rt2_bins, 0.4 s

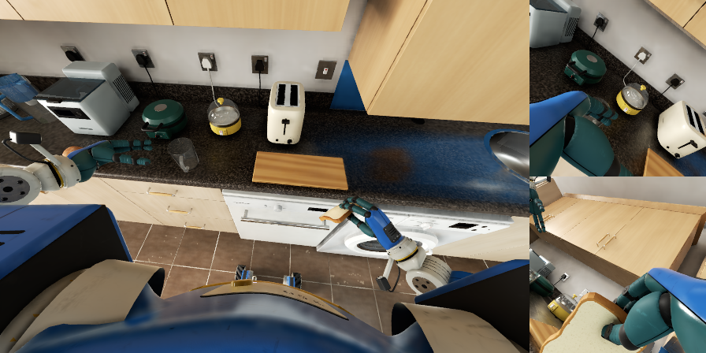R 362 -197 163, 63 56 -54, 40 36 84, 8, tips 15 35 125, 21 57 125, 4 57 126. L 390 351 299, 44 -82 -36, -76 -56 34, 96, tips 15 12 123, 21 -106 124, 4 -106 125. Base. Head 7 55. Camera 122 9 637, 56 7 -82, 12 -99 0

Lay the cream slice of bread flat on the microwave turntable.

0 126 126 129 128 129 130 238 128 128 128 128 128 128 128 128 128 128 128 128 128 128 128 0 128 128 128 128 128 128 128 128 128 128 128 128 128 128
